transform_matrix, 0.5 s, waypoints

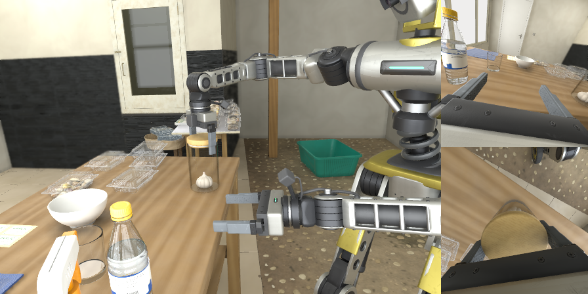R 359 -493 145, 0 0 -100, 0 100 0, 99. L 530 -143 112, 65 -75 -9, -76 -66 0, 110. Camera 879 335 429, -56 -78 -28, -81 59 -4
right matrix: -1.000 0.000 -0.002 0.359 0.000 1.000 -0.003 -0.493 0.002 -0.003 -1.000 0.145; gripper: 0.099
left matrix: 0.057 -0.756 0.653 0.530 -0.063 -0.655 -0.753 -0.143 0.996 0.002 -0.085 0.112; gripper: 0.110

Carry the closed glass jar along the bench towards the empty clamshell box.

right matrix: -1.000 -0.001 -0.003 0.359 -0.001 1.000 -0.003 -0.493 0.003 -0.003 -1.000 0.145; gripper: 0.110
left matrix: 0.056 -0.756 0.652 0.530 -0.063 -0.655 -0.753 -0.143 0.996 0.001 -0.084 0.112
